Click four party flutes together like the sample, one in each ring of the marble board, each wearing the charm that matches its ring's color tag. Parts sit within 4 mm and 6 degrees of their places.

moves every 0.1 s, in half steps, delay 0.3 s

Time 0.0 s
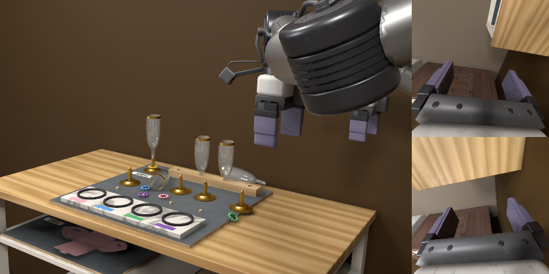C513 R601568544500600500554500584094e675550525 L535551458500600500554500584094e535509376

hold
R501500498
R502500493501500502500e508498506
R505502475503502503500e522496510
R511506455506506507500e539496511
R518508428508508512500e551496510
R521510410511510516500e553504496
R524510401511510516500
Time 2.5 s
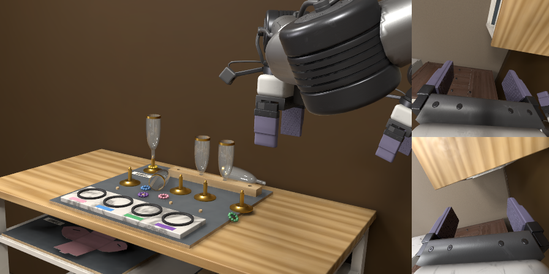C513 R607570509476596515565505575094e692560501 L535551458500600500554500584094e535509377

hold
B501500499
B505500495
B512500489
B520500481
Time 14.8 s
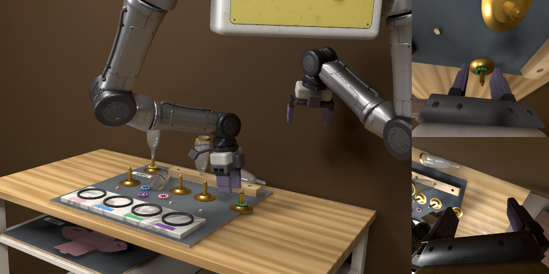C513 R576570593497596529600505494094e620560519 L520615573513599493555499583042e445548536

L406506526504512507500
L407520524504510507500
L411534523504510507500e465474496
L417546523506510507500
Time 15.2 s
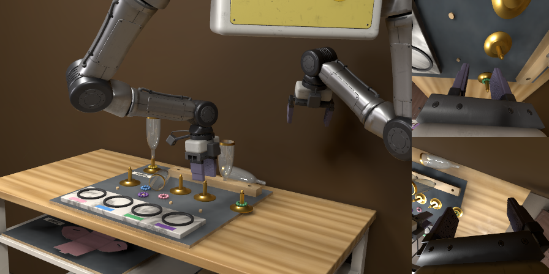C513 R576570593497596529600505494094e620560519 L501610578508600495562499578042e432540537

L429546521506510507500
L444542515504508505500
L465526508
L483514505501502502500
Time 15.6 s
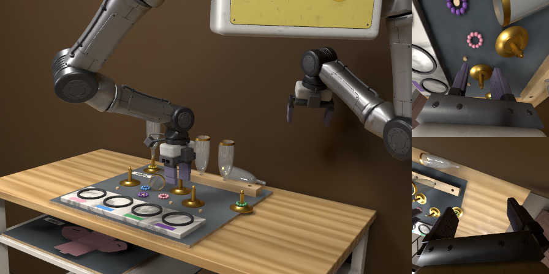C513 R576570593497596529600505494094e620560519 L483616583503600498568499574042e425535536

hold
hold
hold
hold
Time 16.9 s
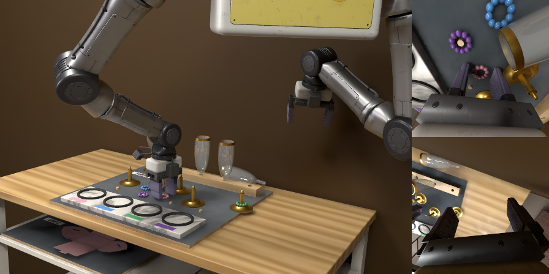C513 R576570593497596529600505494094e620560519 L475627585500600500571500570042e427537536

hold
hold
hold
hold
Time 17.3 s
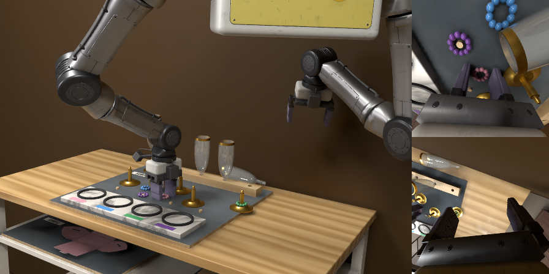C513 R576570593497596529600505494094e620560519 L474628586500600500571500570034e427537536

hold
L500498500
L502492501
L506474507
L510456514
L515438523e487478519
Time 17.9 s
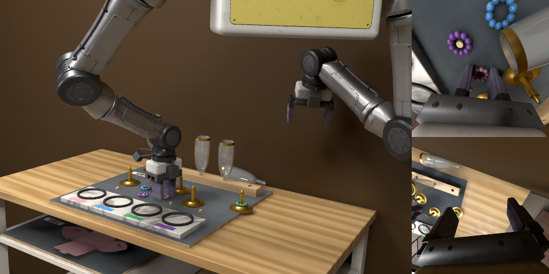C513 R576570593497596529600505494094e620560519 L474628586500600500571500570030e427537536

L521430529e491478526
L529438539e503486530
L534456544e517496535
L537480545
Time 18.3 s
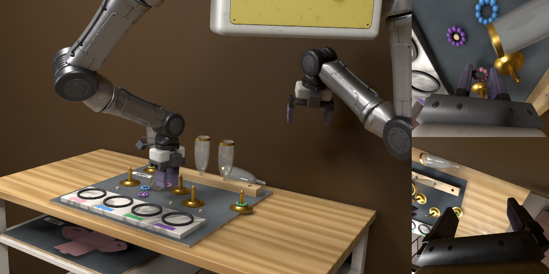C513 R576570593497596529600505494094e620560519 L477618589500600500571500570030e425535537

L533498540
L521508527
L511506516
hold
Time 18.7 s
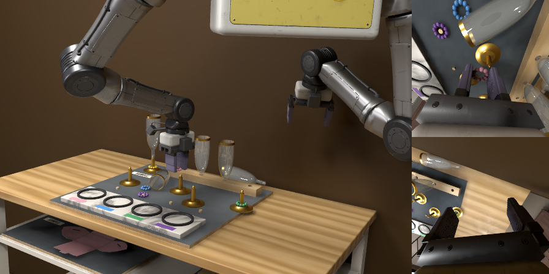C513 R576570593497596529600505494094e620560519 L484610598500600500571500570030e428533544

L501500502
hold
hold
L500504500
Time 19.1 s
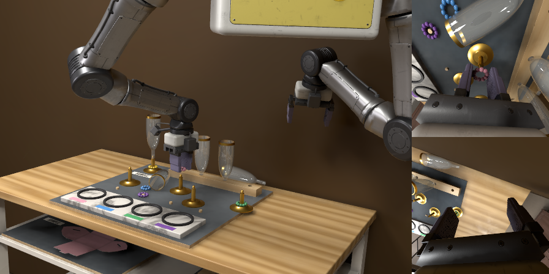C513 R576570593497596529600505494094e620560519 L486611601500600500571500570030e432535547

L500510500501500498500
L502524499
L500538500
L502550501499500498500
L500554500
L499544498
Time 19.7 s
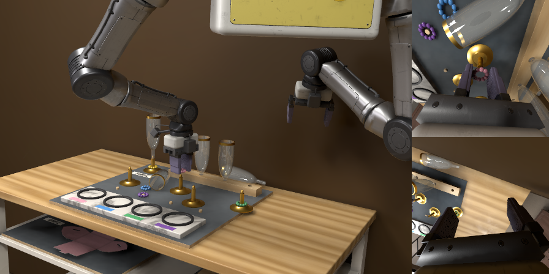C513 R576570593497596529600505494094e620560519 L486614601501600500571499570030e433535547

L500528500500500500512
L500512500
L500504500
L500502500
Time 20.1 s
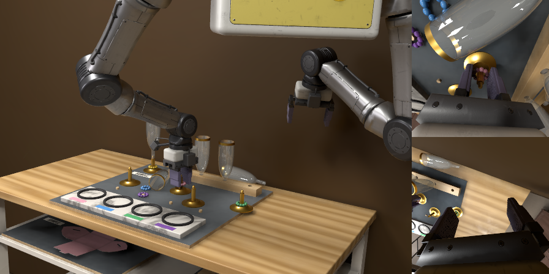C513 R576570593497596529600505494094e620560519 L486624600502600500571499570030e438539546

hold
hold
hold
hold
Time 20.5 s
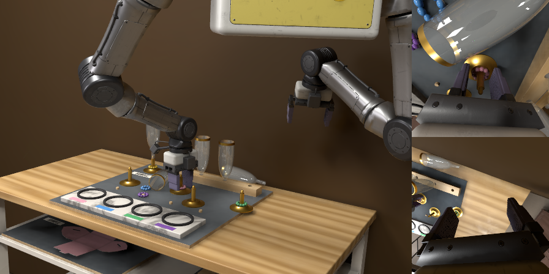C513 R576570593497596529600505494094e620560519 L486625601502600500571499570042e439540546

hold
L498496501
L498486501
L501464504500504500500
L504438507502510501520e472474512
L506414513501518502500
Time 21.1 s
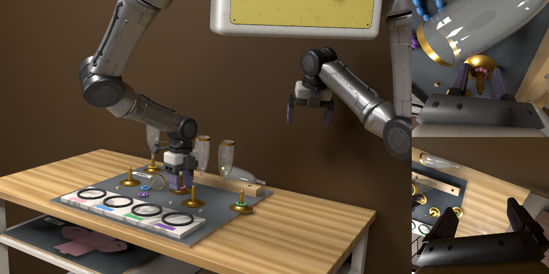C513 R576570593497596529600505494094e620560519 L486625601502600500571499570042e439540546

L507400517501522502500
L512394517498524501500
L514394519498526501500
L518406526501524502500
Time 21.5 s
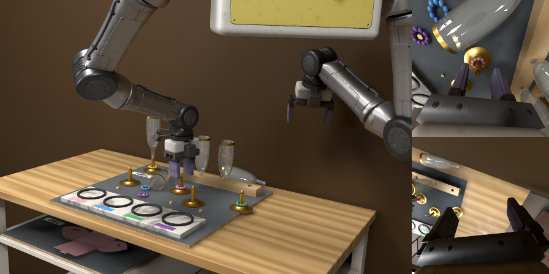C513 R576570593497596529600505494094e620560519 L487614602501600501576499565042e433535548

L524424537501520502500e507470544
L538456556500512500500e533482553
L545484572500506500500
L547504572
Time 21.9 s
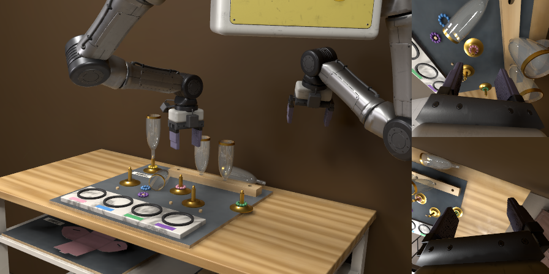C513 R576570593497596529600505494094e620560519 L489593606500600501586499551062e429527553

L541510561
L527508542500500500500
L513506521
L502502508
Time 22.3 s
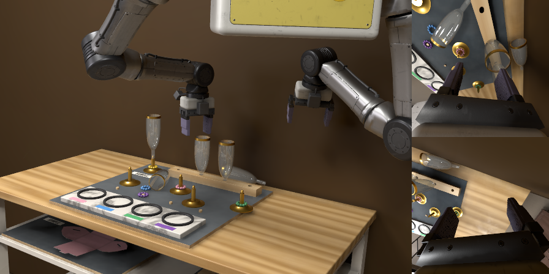C513 R576570593497596529600505494094e620560519 L498587619500600500589500546062e439525564

hold
hold
hold
L499506498
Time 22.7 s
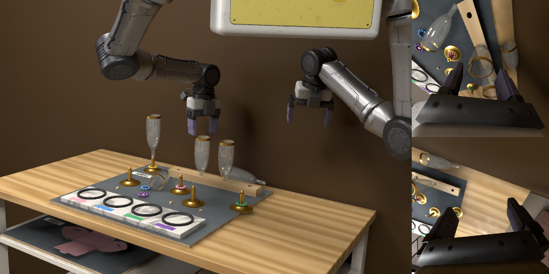C513 R576570593497596529600505494094e620560519 L501589625500600500589500546062e445526568

L500514500
L500530500
L500542500
L499552498
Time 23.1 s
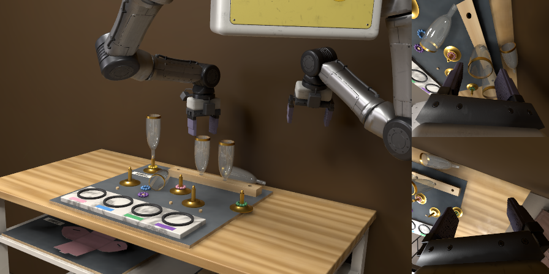C513 R576570593497596529600505494094e620560519 L501589625500600500589500546062e445526568

L500554500
L500540500
L500526500500500500477
L500512500
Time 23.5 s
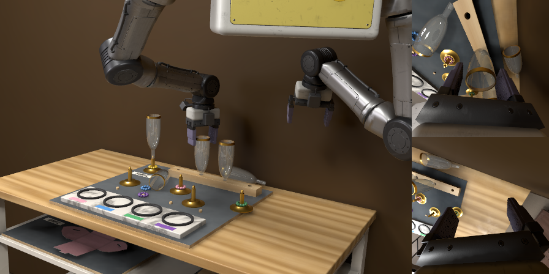C513 R576570593497596529600505494094e620560519 L501598625500600500589500546062e448529567

hold
hold
L500500500
hold
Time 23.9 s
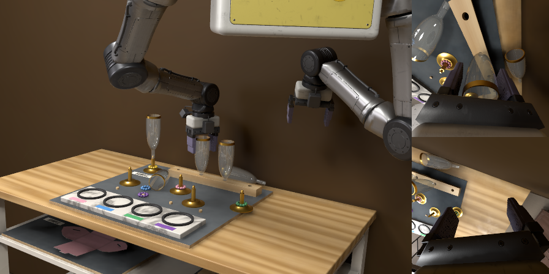C513 R576570593497596529600505494094e620560519 L501603625500600500589500546062e450531566

hold
hold
hold
L500496500
